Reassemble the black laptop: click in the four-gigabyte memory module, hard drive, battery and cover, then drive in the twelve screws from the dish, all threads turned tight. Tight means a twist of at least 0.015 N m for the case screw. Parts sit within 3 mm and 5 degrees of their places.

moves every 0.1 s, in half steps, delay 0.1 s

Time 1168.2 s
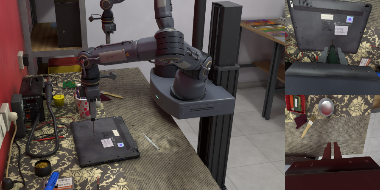C524 R452636704500600500477500597007e520538704 L451658539500600500543500410026e521579511

L509494503500386500500e505472515
L511496504500386500500e503470518
L511496504500386500500e503470518
L511496502500386500500e501472518
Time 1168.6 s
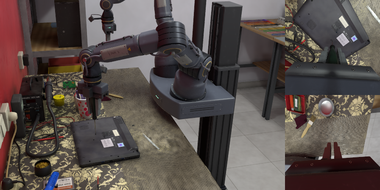C524 R452636704500600500477500597007e520538704 L452657540500600500596500473026e522572514

L511498502500386500500e501474520
L511498504500384500500e501474520
L511498504500386500500e499474520
L509498505500386500500e498474523
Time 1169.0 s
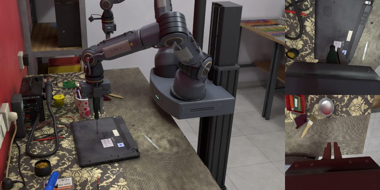C524 R452636704500600500477500597007e520538704 L454657540500600500589500546026e522568517

L509498505500388500500e498476523
L511498504500386500500e500478522
L509498503500388500500e500478522
L509500503500384500500e498480523
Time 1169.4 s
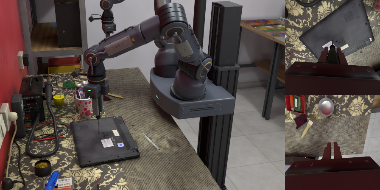C524 R452636704500600500477500597007e520538704 L456657541500600500514500599026e523561524

L509498505500386500500e498480523
L511498504500388500500e498480523
L509498503500388500500e498482523
L509498503500388500500e498484523
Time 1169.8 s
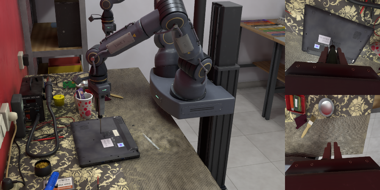C524 R452636704500600500477500597007e520538704 L458657542500600500435500576026e522557529

L509498503500386500500e498484523
L509498503500386500500e498484523
L509500503500384500500e498484523
L509498503500386500500e498484523
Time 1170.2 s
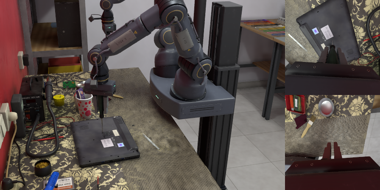C524 R452636704500600500477500597007e520538704 L459657542500600500401500511026e522554532

L509498503500388500500e498486523
L509500503498388500500e498488523
L509498503498392500500e497488521
L508498501500408500500
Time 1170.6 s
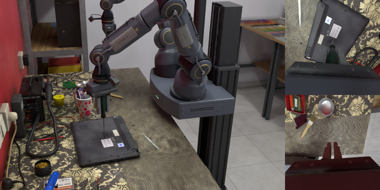C524 R452636704500600500477500597007e520538704 L460657543500600500432500427026e522550538

L506498501500444500500
L502500502500480500500
L502498500
hold
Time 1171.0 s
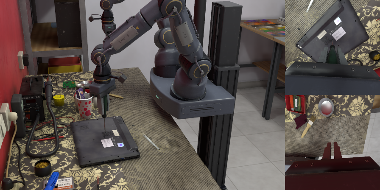C524 R452636704500600500477500597007e520538704 L461657543500600500453500412026e521549540

hold
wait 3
L500510502500510500500
L498522502500518500500
L498524502500522500500
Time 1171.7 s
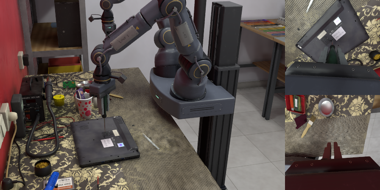C524 R452636704500600500477500597007e520538704 L461659543501600500448500414026e520550539

L500516502500520502500
L500512502500512502500
L502510500500512500500
L502506500500546500500
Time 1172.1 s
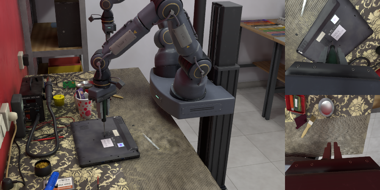C524 R452636704500600500477500597007e520538704 L460662544500600500438500421026e518552538

L502504500500586500500
L502504500500604500500e504516473
L502504500500608500500
L504504499500612500500
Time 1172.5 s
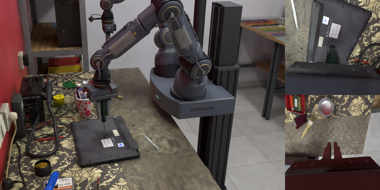C524 R452637704500600500477500597007e519538704 L460662544500600500404500472026e520554534

L504504499500608500500
L504504499500608500500e506520473
L502504498500610500500
L502504498502610500500
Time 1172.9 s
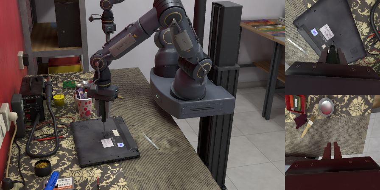C524 R452637704500600500477500597007e520538704 L460662544500600500414500551026e521557529

L502504500500610500500
L502504500500610500500
L502504500500610500500e504522473
L504504499500608500500
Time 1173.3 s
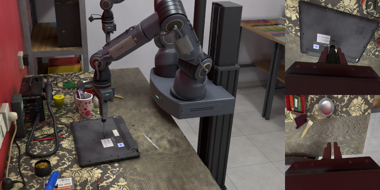C524 R452636704500600500477500597007e520538704 L460662544500600500478500598026e522560524

L504504499500610500500
L502504500500608500500
L502504498500612500500e504528473
L502504498500612500500
